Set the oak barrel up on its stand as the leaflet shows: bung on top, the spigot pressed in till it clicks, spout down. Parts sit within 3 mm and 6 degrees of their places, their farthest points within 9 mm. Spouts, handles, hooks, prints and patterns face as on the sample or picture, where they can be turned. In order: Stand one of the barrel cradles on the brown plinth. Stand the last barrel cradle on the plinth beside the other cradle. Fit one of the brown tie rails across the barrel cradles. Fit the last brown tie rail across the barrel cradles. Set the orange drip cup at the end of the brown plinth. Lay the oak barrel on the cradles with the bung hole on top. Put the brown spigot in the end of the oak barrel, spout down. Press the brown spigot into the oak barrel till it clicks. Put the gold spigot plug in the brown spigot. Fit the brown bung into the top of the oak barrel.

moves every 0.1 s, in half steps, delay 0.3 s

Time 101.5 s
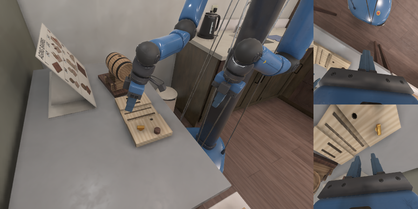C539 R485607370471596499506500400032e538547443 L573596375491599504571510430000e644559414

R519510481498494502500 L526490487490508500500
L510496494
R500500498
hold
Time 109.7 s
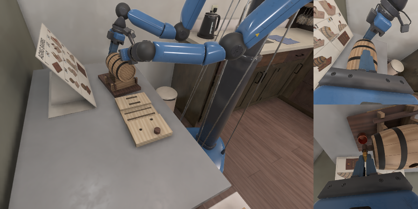C539 R444595466471594481560502420010e538559486 L463581442446540574580500560000e573546401

R498536500
R500536500
R500534500
L498530502496500494500
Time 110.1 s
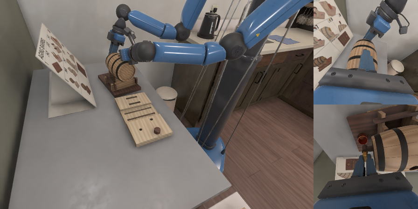C539 R444596467470593481559503420010e538559486 L463581442445540574580500560000e573546401

hold
hold
R500532500 L498534502
R500536500 L498538504
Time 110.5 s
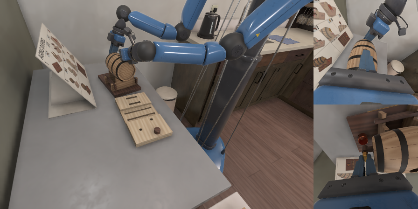C539 R444597467470593481559503420010e538559486 L463581442445540574580500560000e573546401

R500540500 L498544504
R498544500 L498548502
R498546500502500492500 L498552502
R498548500 L498556502
hold
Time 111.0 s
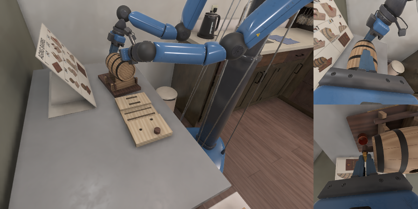C539 R444597467469593481559503420010e538559486 L463581443445539574580500560000e573546401

R498548500
hold
hold
R496546502502500488500 L498560506
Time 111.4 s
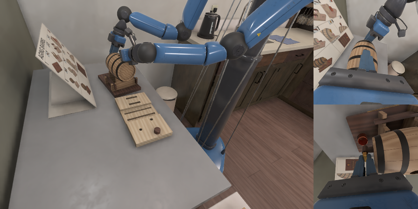C539 R444598466468593481559504420010e539559486 L463581442444538574580501560000e573546400

R496546502503500486500 L498566506
R496546502503500484500 L498570504
R496548502503500484500 L498572504
hold
hold
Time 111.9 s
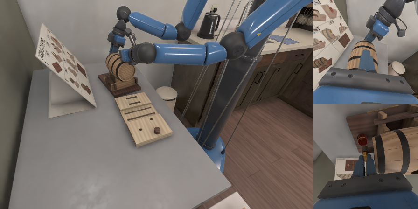C539 R444598466471594481560502420010e537559486 L463581442444537574580501560000e572545400

L500570508
hold
hold
R494550504
R494552502 L500570506
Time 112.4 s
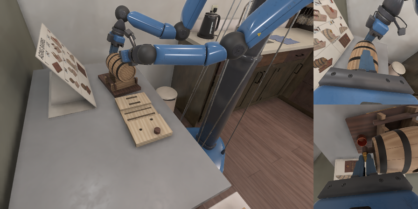C539 R444598466473594481560501420010e536559486 L463581442444536574580501560000e572545400

R494554502
R494554502
hold
hold
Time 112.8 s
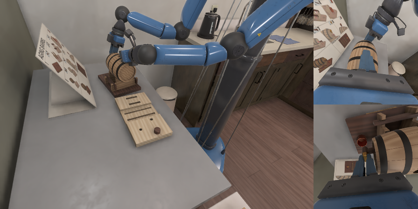C539 R444599466473594481560501420010e536559486 L463581442444536574580501560000e572546400

R496536504502500492500 L496560506492500488500
R496522504502500496500 L496552508492500490500
R494512504 L496540510494502492500
R494506504500500498500 L500530512494502494500
R494504504 L502528510494500494500
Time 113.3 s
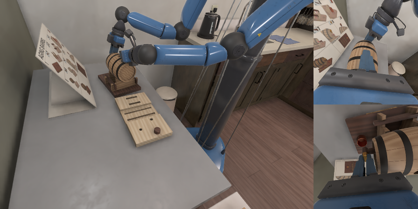C539 R444599466473594481560501420010e537559486 L463581442443536574580501560000e573546400

hold
hold
hold
R498504504 L502514502498500496500
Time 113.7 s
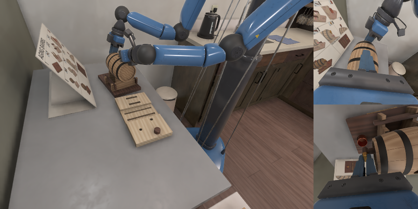C539 R444598466473594481560501420010e537559486 L462581443443536574580501560000e574547401

R498502504 L502498500500500498500
L504486496494502494500
L506478494490502488500
R500500502 L506486494
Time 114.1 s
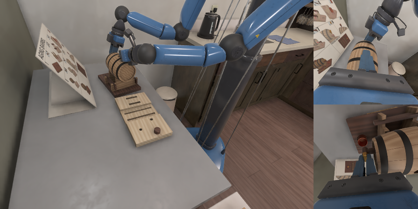C539 R444598466473594481560501420010e537559486 L463581443443536574580501560000e575548401

hold
L500500500498500500500
hold
L500502502
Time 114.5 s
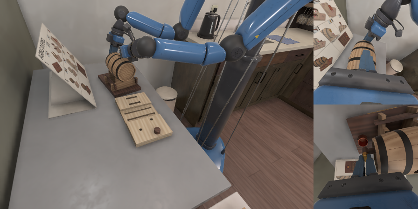C539 R444598467473595481560501420010e537559486 L464578442446542573580499560000e575548400

hold
hold
R502504500 L502502500
L502504500
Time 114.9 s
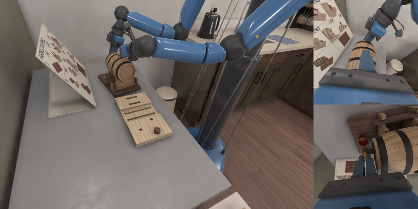C539 R444598467473595481560501420010e537559486 L464578442446542573580499560000e575547401

hold
hold
hold
R500504500500500500510
R500504500500500500509
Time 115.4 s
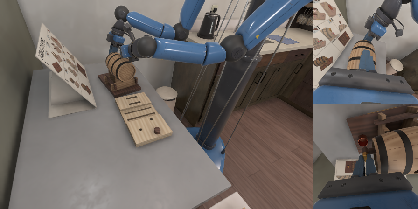C539 R444598467473594481560501420010e537559486 L464578442446542573580499560000e575548401

hold
hold
hold
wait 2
R502496500
